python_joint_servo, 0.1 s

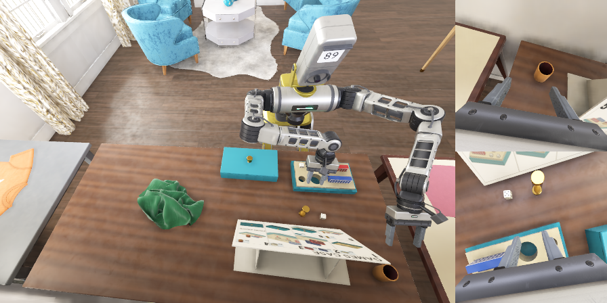R joints 112 11 -99 100 -87 84 -85, 425 14 870, 28 -5 -96, -13 -99 1, 43. L joints 112 38 -116 78 -101 46 -134, 674 240 903, 70 -3 -71, -5 -100 0, 78. Torso joints 243. Base. Camera 823 -310 1674, -57 -6 -82, -2 100 -6
right.servo_j([1.946, 0.195, -1.727, 1.745, -1.512, 1.468, -1.477])
right.gripper.move(0.043)
left.servo_j([1.963, 0.666, -2.032, 1.354, -1.755, 0.809, -2.346])
left.gripper.move(0.078)
torso.move(0.243)
base.move(0.000, 0.000, 0.000)

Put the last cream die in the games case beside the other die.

right.servo_j([1.888, 0.112, -1.746, 1.485, -1.526, 1.457, -1.624])
right.gripper.move(0.048)
left.servo_j([1.860, 0.524, -1.971, 1.103, -1.647, 0.763, -2.528])
